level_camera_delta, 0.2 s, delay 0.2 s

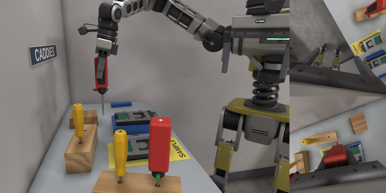R -157 115 671, -20 98 -3, -13 0 99, 42. L 256 60 446, 0 100 0, -85 0 53, 110. Base. Camera 376, 1 28 96, 100 -2 0

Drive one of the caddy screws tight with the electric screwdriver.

R560501574500500500459 L500500500500500500500 B500500500
